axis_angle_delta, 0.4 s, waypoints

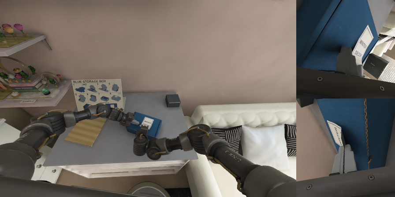R 506 75 104, 83 0 -56, -55 15 -82, 0. L 546 140 89, 19 -68 -71, 18 -68 71, 0. Base. Head 6 45. Camera 129 10 792, 70 8 -71, 11 -99 0

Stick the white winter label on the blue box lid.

right position: -0.1 0.0 -0.5; rotation: 0.26 0.93 0.25 0.2; gripper: 0.0
left position: 0.0 -0.1 -0.4; rotation: 0.55 0.83 0.06 0.2; gripper: 0.0
base: 0.0 0.0 0.0
